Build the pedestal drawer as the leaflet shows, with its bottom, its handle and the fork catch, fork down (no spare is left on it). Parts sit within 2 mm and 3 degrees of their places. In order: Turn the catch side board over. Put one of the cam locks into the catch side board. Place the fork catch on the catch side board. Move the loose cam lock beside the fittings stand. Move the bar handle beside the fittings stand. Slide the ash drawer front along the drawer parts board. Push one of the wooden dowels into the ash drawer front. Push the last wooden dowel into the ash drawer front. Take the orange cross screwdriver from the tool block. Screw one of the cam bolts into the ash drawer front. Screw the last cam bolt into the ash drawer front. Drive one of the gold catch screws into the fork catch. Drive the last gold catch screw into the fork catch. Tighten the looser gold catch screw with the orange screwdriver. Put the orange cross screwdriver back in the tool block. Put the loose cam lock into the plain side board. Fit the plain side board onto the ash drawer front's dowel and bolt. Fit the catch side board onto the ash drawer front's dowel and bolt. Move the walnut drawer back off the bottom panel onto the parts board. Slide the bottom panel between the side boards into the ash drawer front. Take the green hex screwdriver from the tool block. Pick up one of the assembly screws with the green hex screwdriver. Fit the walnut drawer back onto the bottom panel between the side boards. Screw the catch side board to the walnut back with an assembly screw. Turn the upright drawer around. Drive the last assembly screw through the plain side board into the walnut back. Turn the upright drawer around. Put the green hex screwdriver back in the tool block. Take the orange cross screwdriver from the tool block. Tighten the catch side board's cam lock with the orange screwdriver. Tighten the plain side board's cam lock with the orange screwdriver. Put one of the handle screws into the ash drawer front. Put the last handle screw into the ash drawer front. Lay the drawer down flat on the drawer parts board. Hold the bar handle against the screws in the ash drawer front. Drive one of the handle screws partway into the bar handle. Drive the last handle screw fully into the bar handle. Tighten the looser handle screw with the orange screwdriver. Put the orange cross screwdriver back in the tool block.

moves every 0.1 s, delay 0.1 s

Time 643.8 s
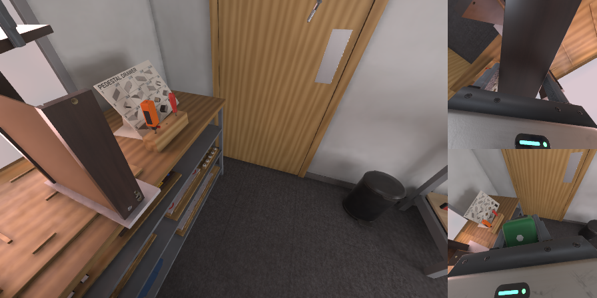C542 R547469329491549587600500510042e607486267 L394516337497600502404497473087e403494273

hold
R497501498500498499500 L500497499500497500500
R491503497500495497500 L500495499500494500500
R484506496500490495500 L500492500501490500500
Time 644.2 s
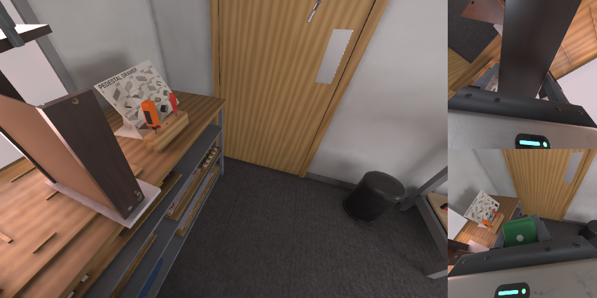C542 R546469329491549587599500511042e607486267 L394516337497600502404497471087e403494273

R479509495500487494500 L500490500501487500500e509491501
R476510495500485493500 L500489499501485500500e512489501
R474511494500484493500 L501488499501484500500e514490502
R474511494501484493500 L500490499500483500500e513493503
